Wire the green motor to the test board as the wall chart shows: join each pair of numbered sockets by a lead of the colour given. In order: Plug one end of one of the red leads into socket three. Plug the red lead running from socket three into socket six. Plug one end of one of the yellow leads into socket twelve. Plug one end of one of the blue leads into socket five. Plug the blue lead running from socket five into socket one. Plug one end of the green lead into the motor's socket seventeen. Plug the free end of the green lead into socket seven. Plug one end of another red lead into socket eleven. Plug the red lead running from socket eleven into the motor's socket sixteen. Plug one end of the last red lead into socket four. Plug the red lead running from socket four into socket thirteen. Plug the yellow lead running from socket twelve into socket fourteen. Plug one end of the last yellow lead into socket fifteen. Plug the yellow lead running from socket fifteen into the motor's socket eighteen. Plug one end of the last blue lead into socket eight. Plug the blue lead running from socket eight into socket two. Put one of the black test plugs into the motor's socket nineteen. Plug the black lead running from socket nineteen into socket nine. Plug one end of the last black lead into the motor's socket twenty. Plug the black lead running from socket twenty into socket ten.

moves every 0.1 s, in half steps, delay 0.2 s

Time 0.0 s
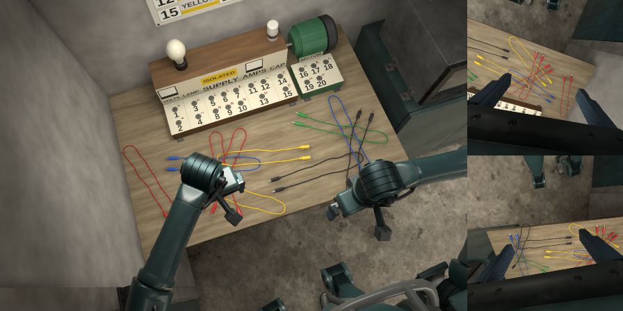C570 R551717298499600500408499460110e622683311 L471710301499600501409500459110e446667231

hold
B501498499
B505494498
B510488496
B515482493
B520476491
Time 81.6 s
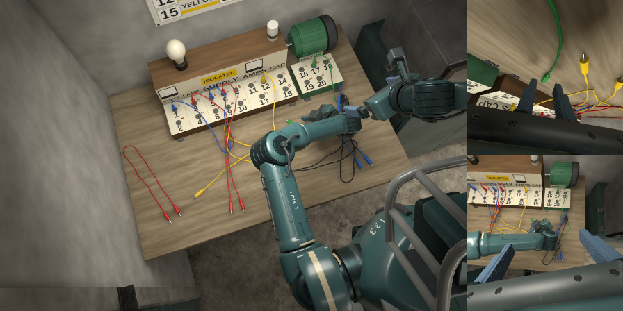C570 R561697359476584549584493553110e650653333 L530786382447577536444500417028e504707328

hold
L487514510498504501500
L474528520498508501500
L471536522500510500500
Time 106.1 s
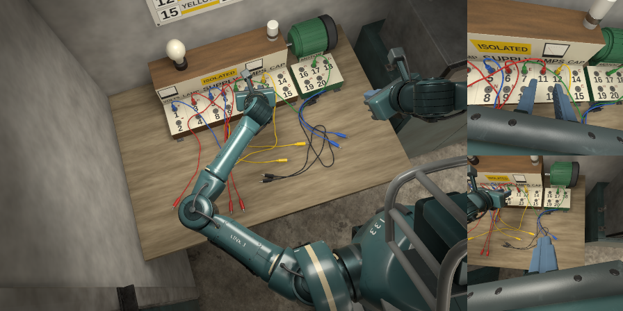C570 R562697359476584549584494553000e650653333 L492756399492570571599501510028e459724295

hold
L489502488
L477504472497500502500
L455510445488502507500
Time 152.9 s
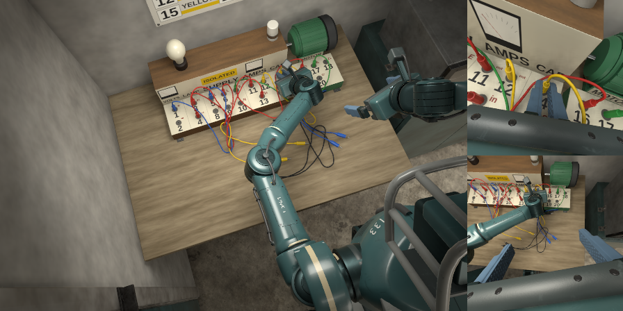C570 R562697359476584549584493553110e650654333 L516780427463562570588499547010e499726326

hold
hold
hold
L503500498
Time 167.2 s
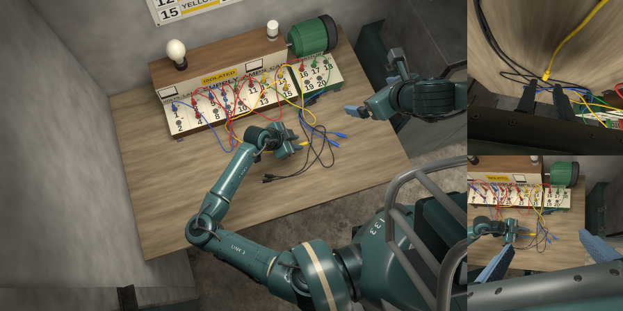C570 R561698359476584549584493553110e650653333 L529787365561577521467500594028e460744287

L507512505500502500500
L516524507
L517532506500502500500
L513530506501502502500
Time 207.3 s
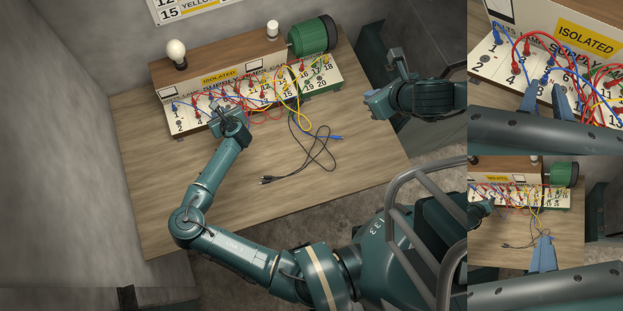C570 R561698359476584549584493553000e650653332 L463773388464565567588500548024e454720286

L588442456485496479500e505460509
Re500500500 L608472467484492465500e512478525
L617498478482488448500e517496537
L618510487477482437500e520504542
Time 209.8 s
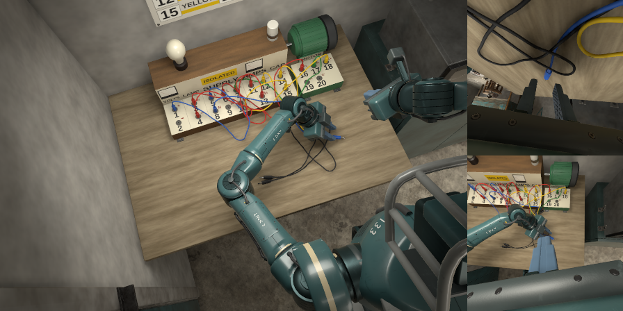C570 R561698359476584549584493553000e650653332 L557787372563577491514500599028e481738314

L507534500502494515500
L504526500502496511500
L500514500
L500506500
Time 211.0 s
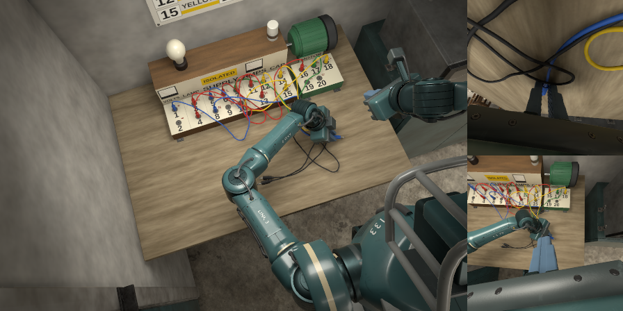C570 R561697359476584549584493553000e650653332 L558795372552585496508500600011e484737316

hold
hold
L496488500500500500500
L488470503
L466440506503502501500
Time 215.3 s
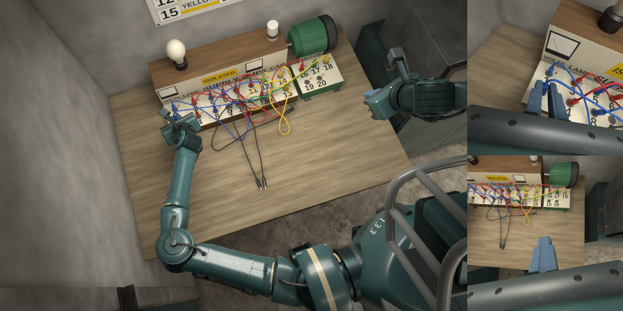C570 R562698359476584549584493553000e650653332 L428769384464564567588500547011e449715274

L500508500
hold
L500502500
hold
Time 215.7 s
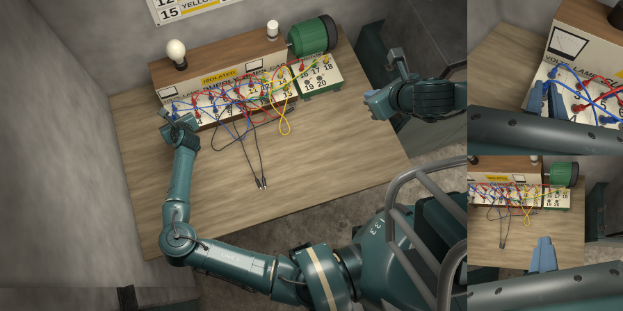C570 R561698359476584549584493553000e650653332 L426773385463564567588500548011e450717276

hold
L504506502
L507512505
L507514505
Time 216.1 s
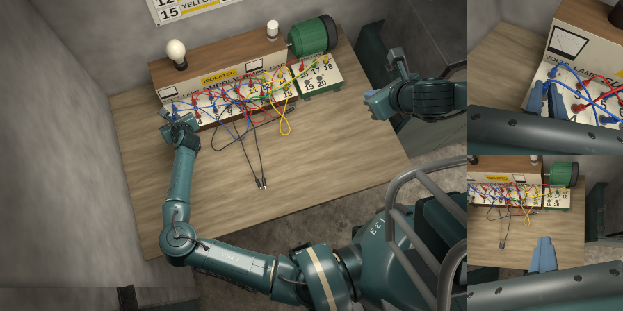C570 R562698359476584549584493553000e650653332 L426773385463564567588500548011e450717276

L504514502
L500518500
L502524499
hold
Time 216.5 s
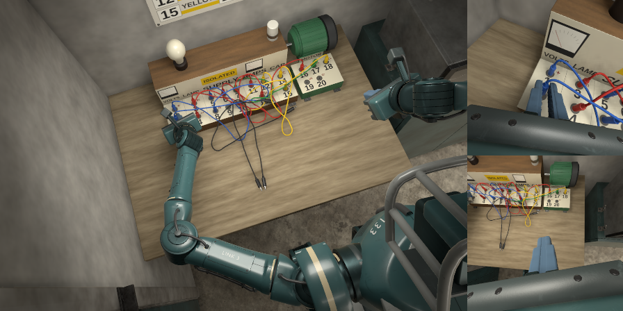C570 R562697359476584549584493553000e650653332 L427776386463564568588500548011e450718278

hold
hold
L501506497
L501494497
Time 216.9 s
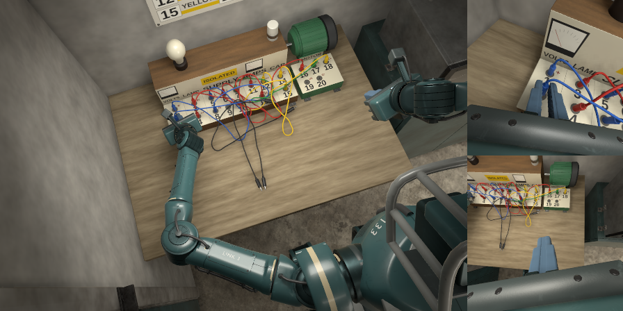C570 R562697358476584549584493553000e650653332 L427776386463563568588500548011e450719278

L501492497
L501496495
L502504496
L499512498
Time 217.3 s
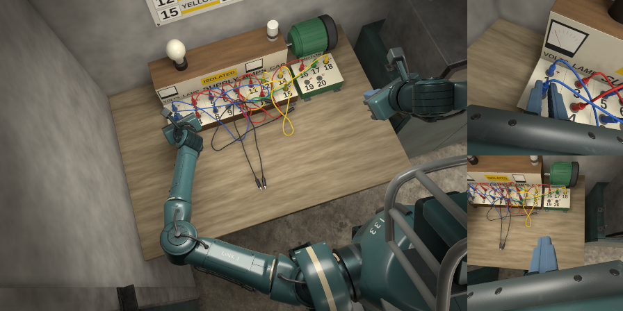C570 R561698359476584549584493553000e650653332 L428775386463564567588500548011e450718277

L499520498
L501526497
L501522497
hold
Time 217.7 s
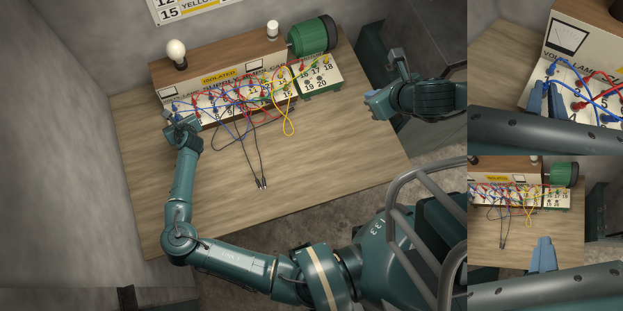C570 R562697359476584549584493553000e650653332 L428776386463563568588500548011e450719277

hold
L499502498
L500490500
L496488505
L495488507
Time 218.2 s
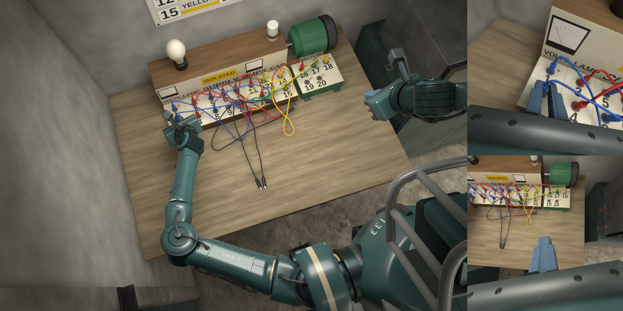C570 R562698359476584549584493553000e650653332 L428777385463563568588500548011e450719277

L495494507503500501500
L495502507
L497510506e502502508
L498516504e502502508
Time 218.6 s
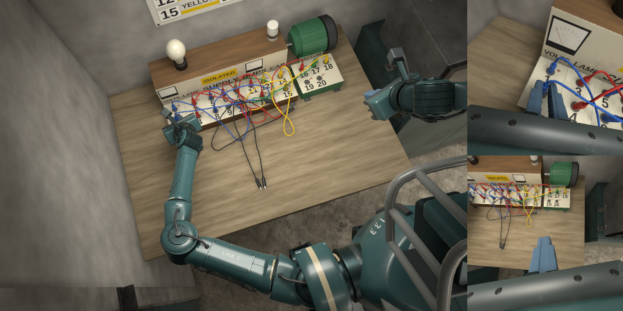C570 R562697359476584549584493553000e650653332 L428776386464565567588500548011e450719278

L498518504
hold
hold
L501500502
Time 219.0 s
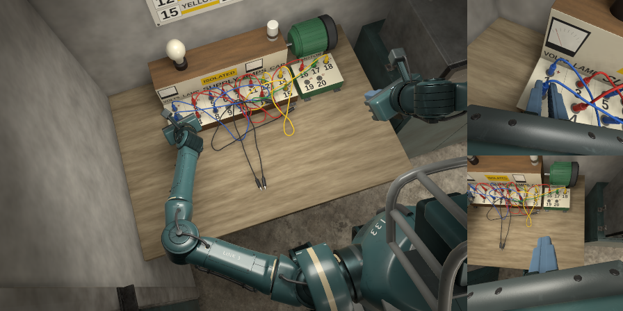C570 R562697358476584549584493553000e650653332 L427777386463563568588500548011e451719278

L507484505500500500500
L523480512
L538478522
L543480526
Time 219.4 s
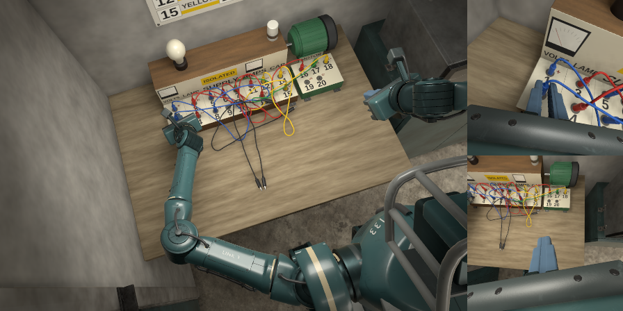C570 R561698359476584549584493553000e650653332 L427777386463564567588500548011e450718278

L528496516
L510502506
hold
hold
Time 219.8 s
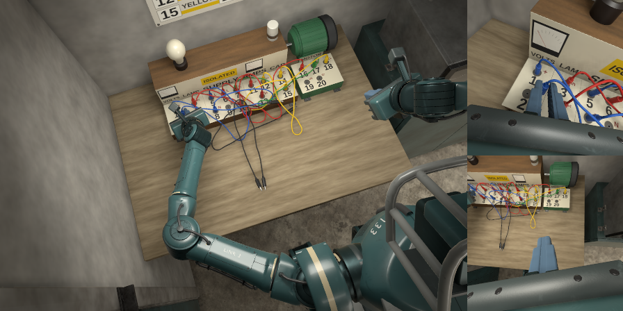C570 R562697359476584549584493553000e650653332 L434774390463563568588500548011e451718280

hold
hold
hold
L493500495
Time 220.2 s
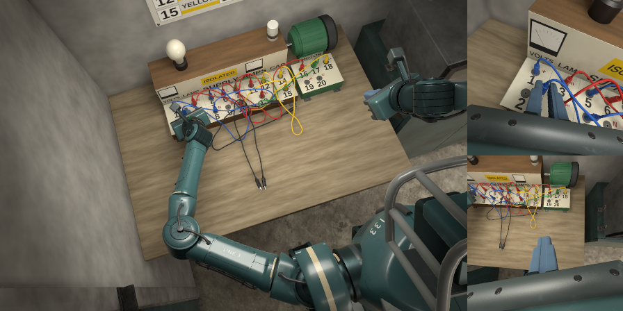C570 R561698359476584549584493553000e650653332 L434774390463563568588500548011e451718280

L484500488
L474500483
L469500479
L474504483
L484506488
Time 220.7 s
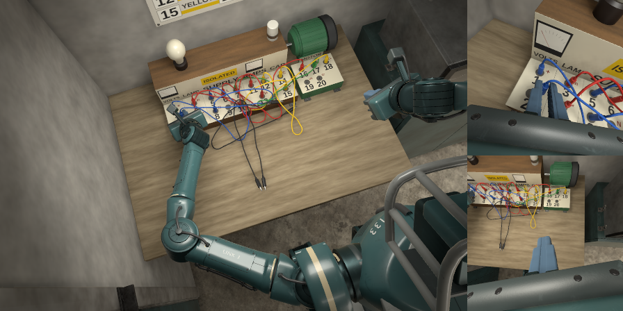C570 R562698359476584549584493553000e650653332 L432774388463563568588500548011e451718278

L493508495
L496510498
L500516500e502498503
L500522500
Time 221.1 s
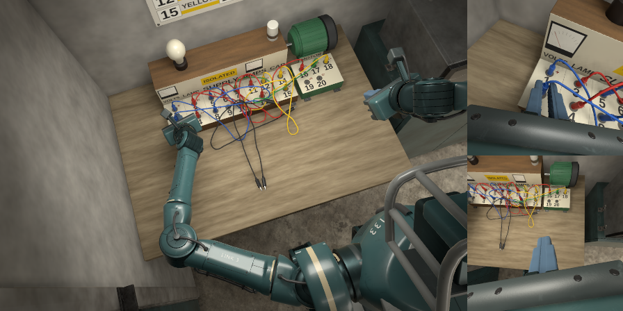C570 R562698359476584549584493553000e650653332 L428775385463563568588500548011e450718276

L500524500
hold
hold
hold
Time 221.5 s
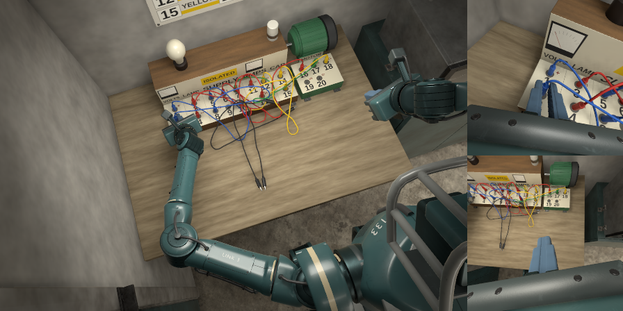C570 R562697358476584549584493553000e650652332 L428775385462561569588500548011e450718276

L501508497
L499494498496500498500
L500490500509500504500
L503488501522498510500
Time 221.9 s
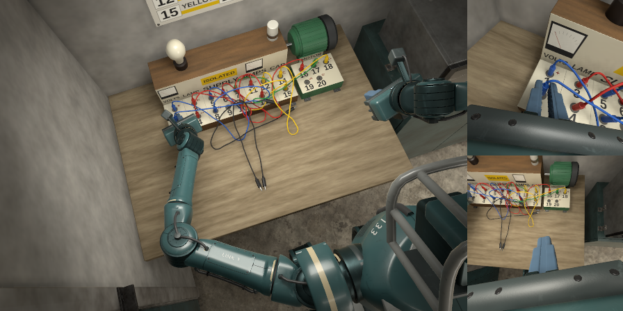C570 R562698359476584549584493553000e650653332 L428775385462562569588500548011e450718276

L504498500517500509500
L501504502507500505500
L499506503
L500508500
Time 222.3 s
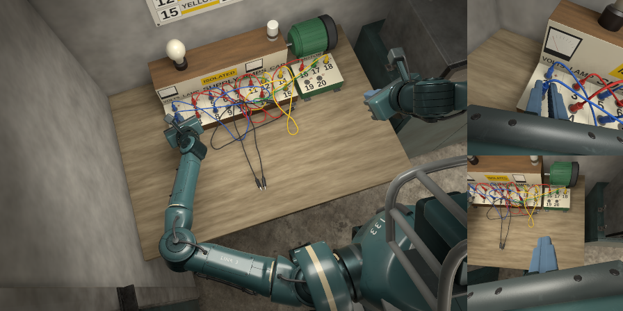C570 R562697359476584549584493553000e650653332 L428774385460554574588500548011e449721274

L500514500
L500518500
L500514500
hold
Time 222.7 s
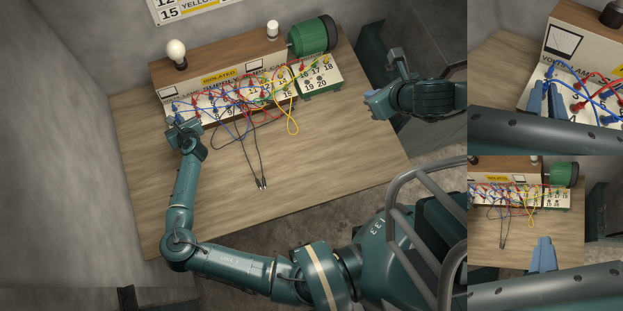C570 R562697359476584549584493553000e650653332 L428775385459553574588500548011e450722274

hold
hold
L500504500
L500496500499500498510
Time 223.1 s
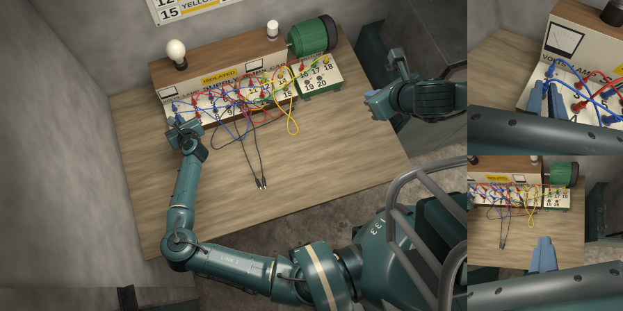C570 R562697359476584549584493553000e650653332 L428776385459552575588500548011e450723274

L500496500499500498507
hold
hold
hold
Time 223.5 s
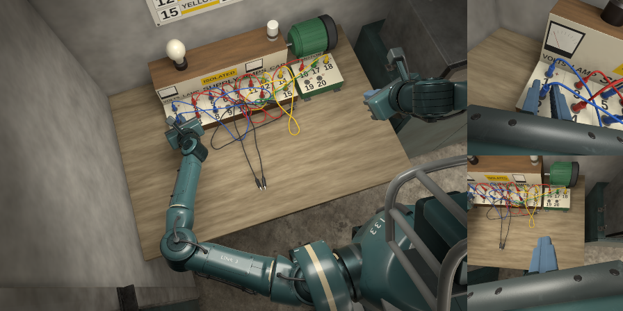C570 R561698359476584549584493553000e650653332 L428776386459553574588500548019e450722274

L497506499
L497510499500500500482
L499510498
L499506498
hold
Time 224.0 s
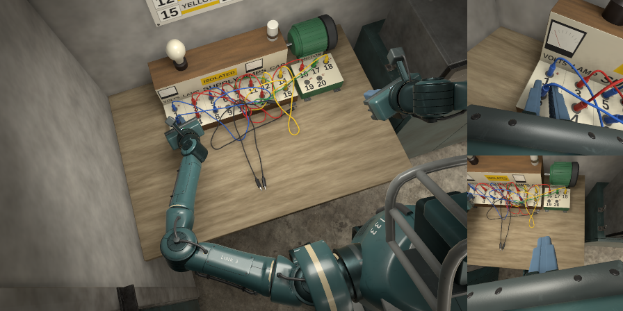C570 R562697359476584549584493553000e650653332 L428777386460553575588500548012e450723274

L499508498
L498518497497500499500
L497532495495500499500
L497544495492498498500e504502514
L496550493491498496500
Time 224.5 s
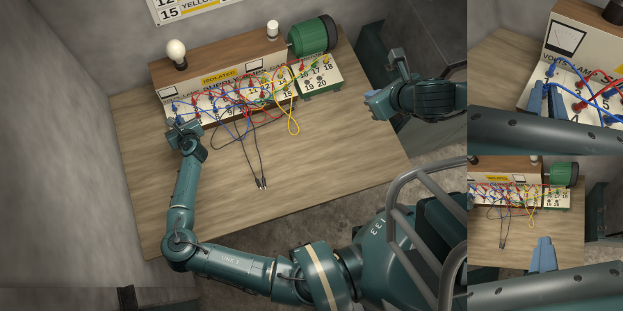C570 R562697358476584549584493553000e650652332 L428777385459552575588500548011e450723274

L497550490495498499500
L498540489497500499500
L498540492487500494500
L496540493477498488500
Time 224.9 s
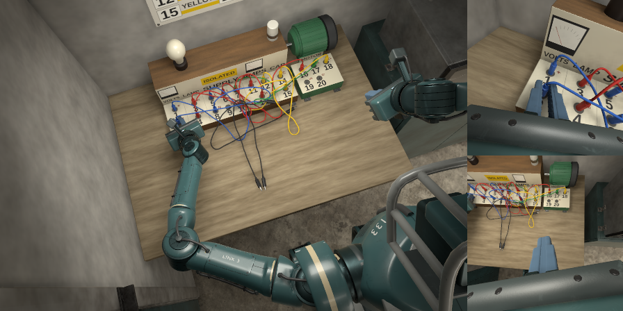C570 R562697358476584549584493553000e650653332 L428779386458550576588500548011e450724275

L498540492483498491500
L498536492495500499500
L500522493501500502500
L500506496503500501500
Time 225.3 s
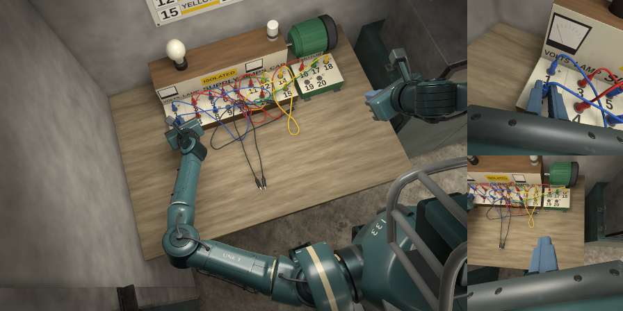C570 R562697358476584549584493553000e650653332 L428779386460555573588500548011e450722276

L501504497500500500500
hold
hold
L500502500500500500510
L500502500500500500513
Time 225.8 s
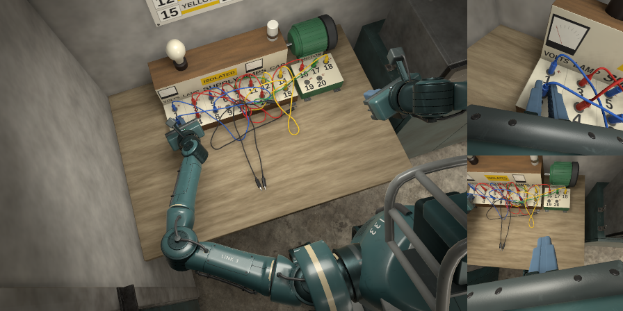C570 R562698359476584549584493553000e650653332 L428779386459553575588500548011e450723275

hold
hold
hold
L502498499
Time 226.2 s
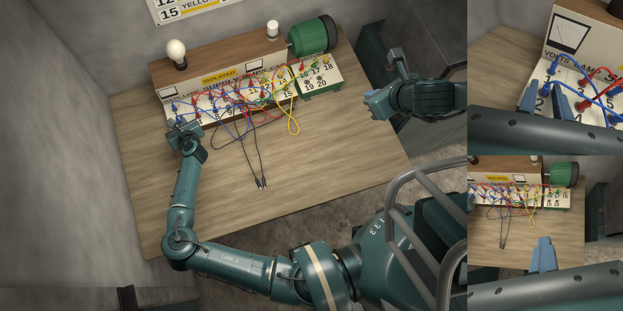C570 R561697359476584549584493553000e650653332 L428779385459553575588500548024e450723274

L507490489
L514478473499500498500
L526454450494500497500
L534430434490500494504
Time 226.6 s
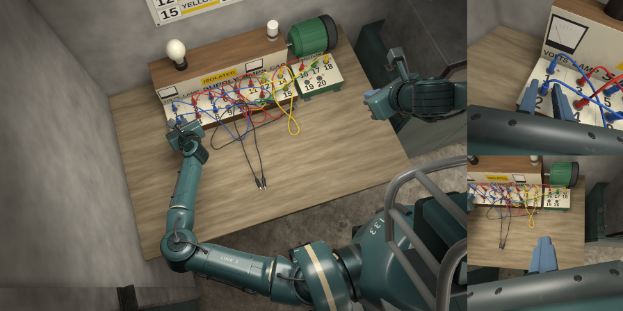C570 R561698359476584549584493553000e650653332 L429778384460553575588500548024e449723274

Re501500502 L534414432481500490500e488452440
L531414443474500487500e496454456
L525430460480502489500
L515456475487502494500
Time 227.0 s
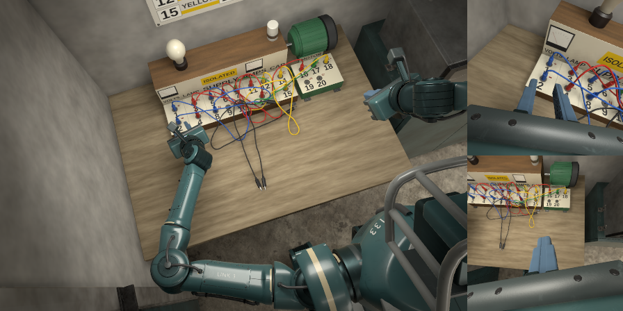C570 R561697359476584549584493553000e650653332 L435763371462562569588500548028e447716261

L506478487
hold
hold
hold
